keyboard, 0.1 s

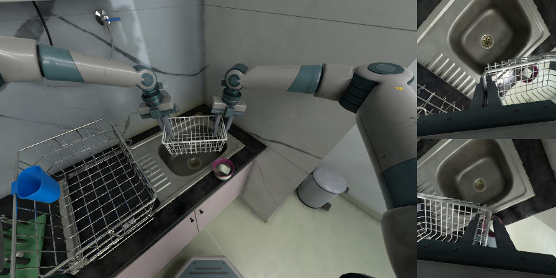R 50 473 497, -18 98 -1, 98 18 8, 36. L -172 473 474, 17 98 -6, 98 -16 8, 5. Base. Head 0 46. Camera 1530, 0 72 69, 100 0 0

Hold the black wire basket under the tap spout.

R> x36 L> x5
